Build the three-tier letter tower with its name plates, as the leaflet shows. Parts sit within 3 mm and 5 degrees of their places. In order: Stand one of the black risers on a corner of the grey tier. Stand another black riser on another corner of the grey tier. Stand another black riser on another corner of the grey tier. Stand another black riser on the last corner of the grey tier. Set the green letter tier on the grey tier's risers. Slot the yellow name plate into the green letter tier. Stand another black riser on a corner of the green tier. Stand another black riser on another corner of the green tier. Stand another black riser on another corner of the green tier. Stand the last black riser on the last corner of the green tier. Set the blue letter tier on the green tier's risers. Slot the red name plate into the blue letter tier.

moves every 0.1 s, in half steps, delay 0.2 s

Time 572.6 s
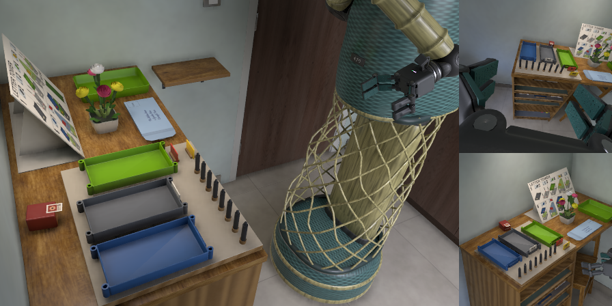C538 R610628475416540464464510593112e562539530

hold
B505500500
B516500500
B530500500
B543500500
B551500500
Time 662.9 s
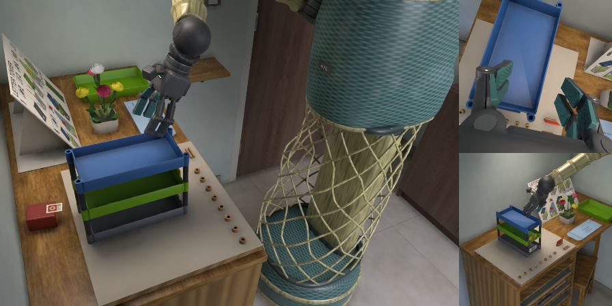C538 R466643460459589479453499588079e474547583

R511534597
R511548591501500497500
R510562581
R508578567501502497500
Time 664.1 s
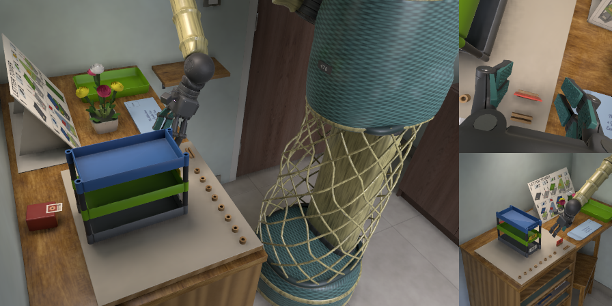C538 R470685494462590480453500588079e464566603

R502502499
hold
hold
hold
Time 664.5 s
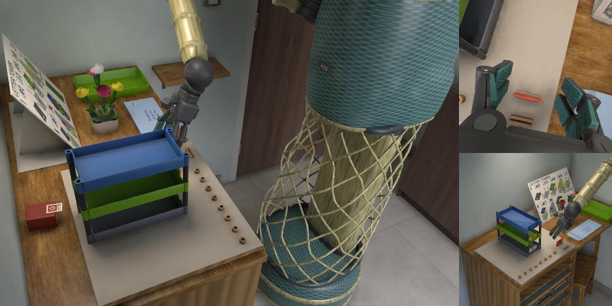C538 R470687494462590479453500588079e464567602

hold
hold
R501500497
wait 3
R511514507
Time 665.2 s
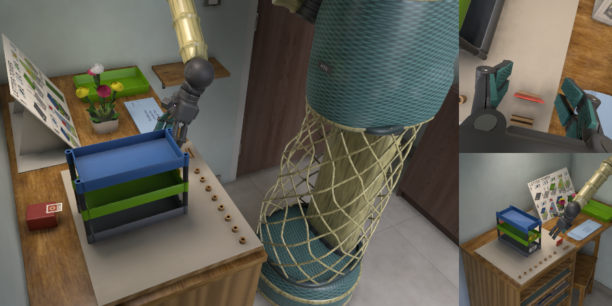C538 R470687494462590479453500588079e464567602

R520530510
R517538507e491528492
R509534503e491528492
R503520501
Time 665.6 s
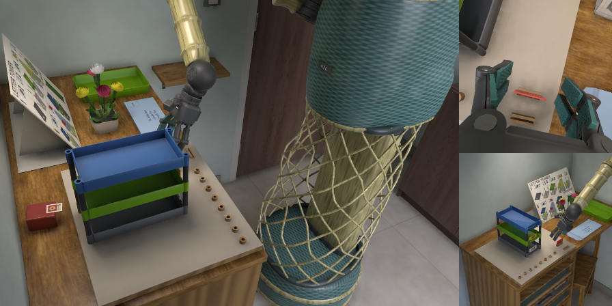C538 R473691496462590479453500588079e462570601

hold
hold
hold
R500500500502500499474
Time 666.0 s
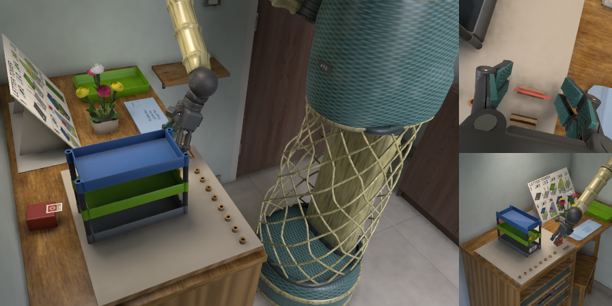C538 R473694496462590479453500588079e462572601

hold
hold
hold
R502496499
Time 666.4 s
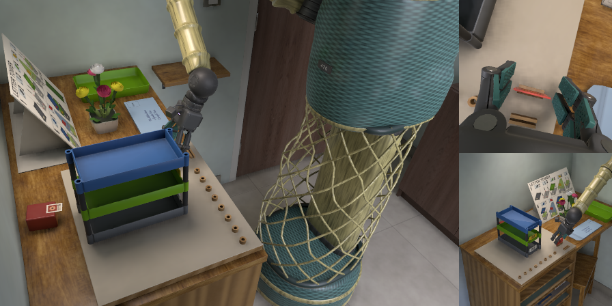C538 R473694496462590480453500588059e462572600

R502482499
R503462497500500500492
R519434487
R535414478
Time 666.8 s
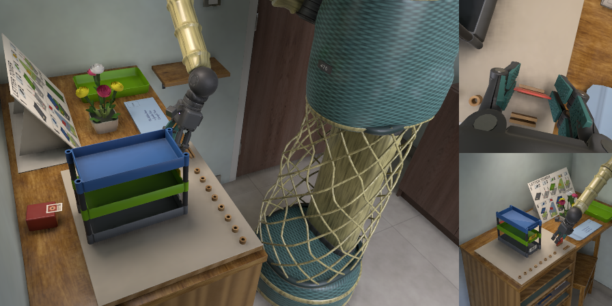C538 R473692496462590480453500588059e463569601

R545408464
R544410449500500500500
R537414439
R529416434
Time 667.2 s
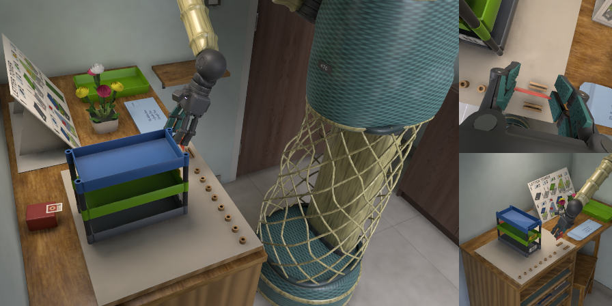C538 R481674490462590480453500588059e467557597

R520420428
R511422420498498501500e523470454
R501428415e520480451
R490436413
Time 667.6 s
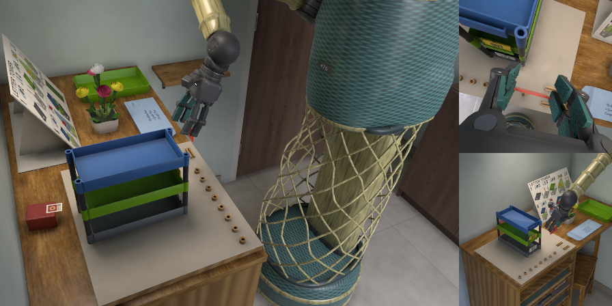C538 R486656475462590480453500588059e473548587

R481450411
R477468419
R480490446
R487508475
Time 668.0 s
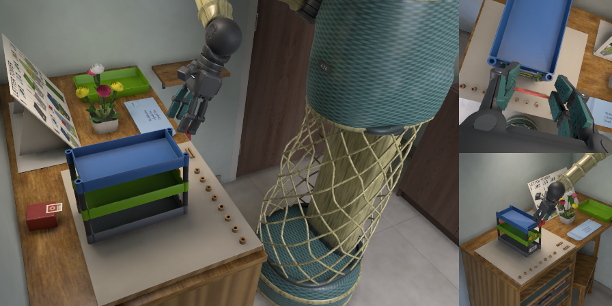C538 R484643456462590480453500588059e477546575

R494510494
hold
R500500500
hold
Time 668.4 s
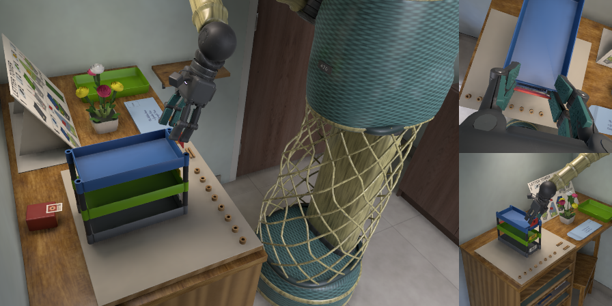C538 R481644451462590479453500588059e477547572

hold
hold
hold
R501500502
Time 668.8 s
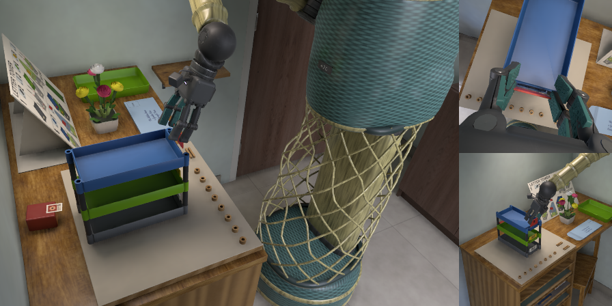C538 R481644451462590479453500588059e477547572

hold
R500500500
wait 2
R499502498
R496504495
R492504494
R492504494
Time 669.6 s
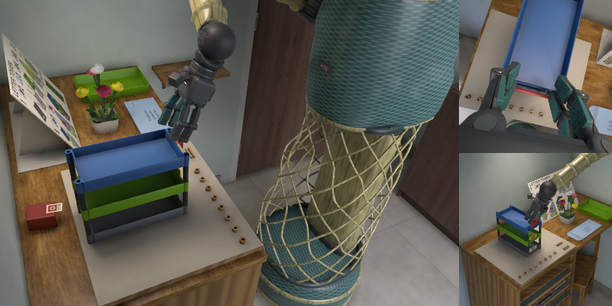C538 R481644450462590479453500588059e477548572

R497506497
R499508498
R500510500
R500510500
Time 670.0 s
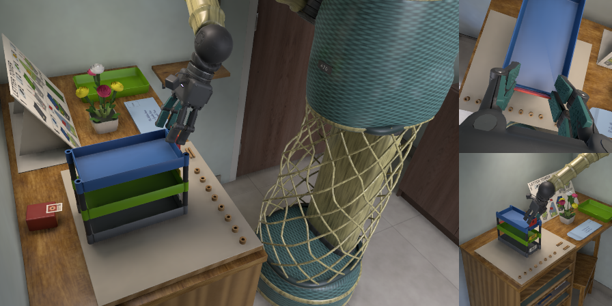C538 R480646449462590479453500588059e476549571

R500512500
R502512499
R502510499
R500508500
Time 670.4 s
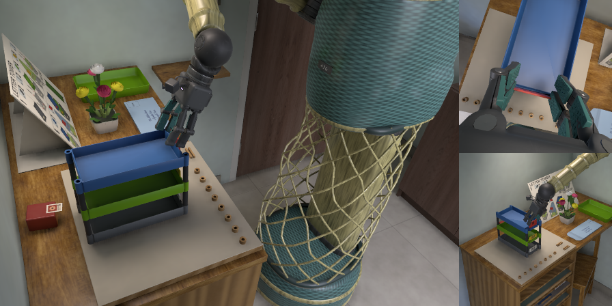C538 R479648449462590479453500588059e476550570

hold
hold
R500500500500500500510
hold
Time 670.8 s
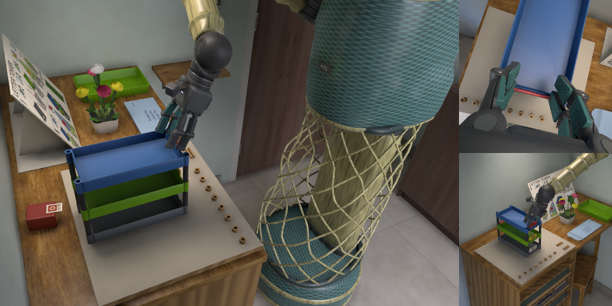C538 R479649449462590479453500588059e476550570

hold
R502500499
hold
R503490501
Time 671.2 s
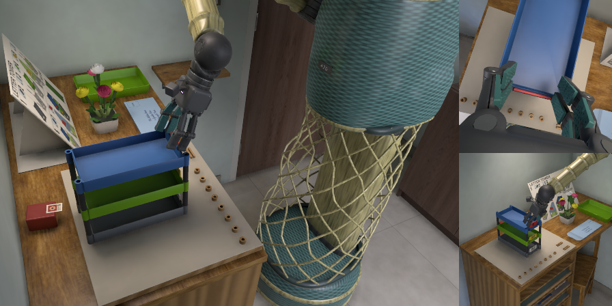C538 R479650450462590479453500588069e476550570

R503478501
R515456508499500503500
R530436515
R548432524497502505500
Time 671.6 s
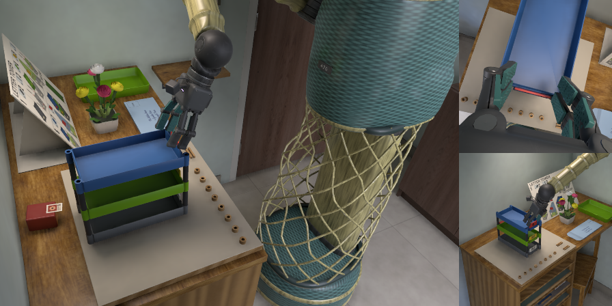C538 R480646450461590479453500588069e477547572

R563438532496502508500
R568454532498500507500
R563466532499500504500e520468515
R548478524
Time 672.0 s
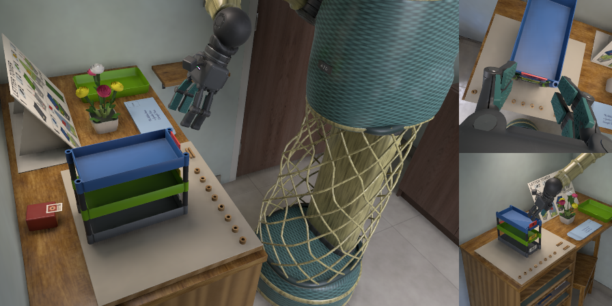C538 R491633456457587477453500588069e482536577

R530488515
R515496508
hold
R502500499500500500500
